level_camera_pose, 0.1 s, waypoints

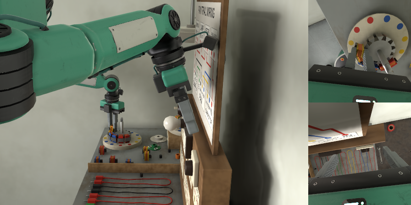R 79 244 681, 35 94 0, -1 0 -100, 110. L -194 577 1491, -1 100 0, 86 1 -51, 17. Base. Camera 653, 0 30 96, 100 -1 0
R520561420535594500499500400110 L451644623499600500586501449017 B500500500

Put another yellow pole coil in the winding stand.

R520561420534594500499500400110 L451647623499600500586501449007
